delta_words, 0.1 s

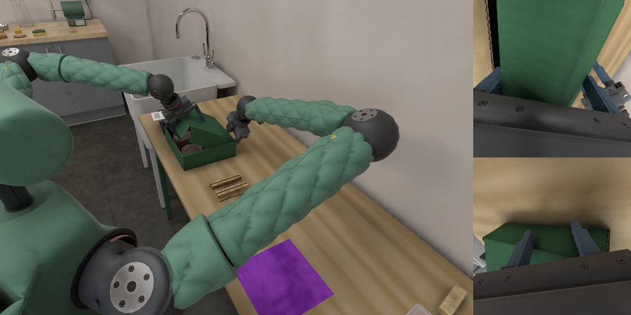R -5 656 988, -30 89 35, 42 45 -79, 59. L -167 580 943, 40 89 21, 79 -45 42, 108. Base. Camera 702, 2 61 79, 100 -3 0

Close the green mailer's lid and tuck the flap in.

R left 5 near 2 ccw 1 open 1 L right 4 down 5 away 2 tipleft 1 close 1 B500500500
